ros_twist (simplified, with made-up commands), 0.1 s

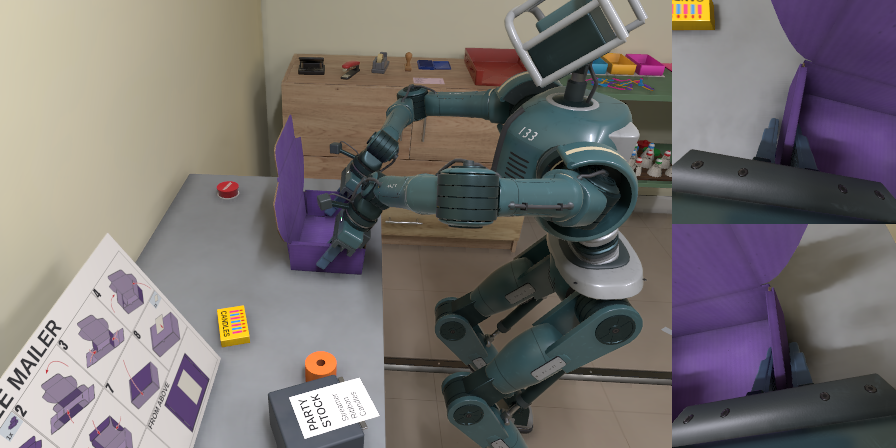R 524 -74 25, 58 3 -82, 3 -100 -2, 17. L 521 158 35, 54 -1 -84, -1 -100 1, 17. Base. Camera 434 1119 739, 5 -84 -54, -100 -7 1

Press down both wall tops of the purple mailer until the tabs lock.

right_twist: {linear: {x: 0.000, y: 0.001, z: -0.030}, angular: {x: 0.00, y: 0.00, z: 0.00}}
right_gripper: {position: 0.016}
left_twist: {linear: {x: -0.001, y: -0.001, z: -0.034}, angular: {x: 0.00, y: 0.00, z: 0.00}}
left_gripper: {position: 0.016}
cmd_vel: {linear: {x: 0.000, y: 0.000}, angular: {z: 0.00}}
